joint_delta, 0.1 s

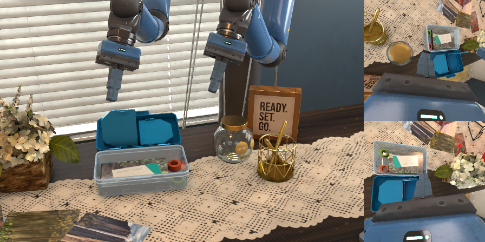R joints -22 35 84 -5 -84 148, 699 10 947, 55 13 -83, 69 -63 35, 0. L joints -1 9 126 2 -99 -152, 552 203 951, 57 -3 -82, 35 -89 29, 0. Torso joints 627. Camera 1433 624 1331, -78 -45 -43, -49 87 -2

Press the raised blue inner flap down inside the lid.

R497517460506525503501 L501500498500501500500
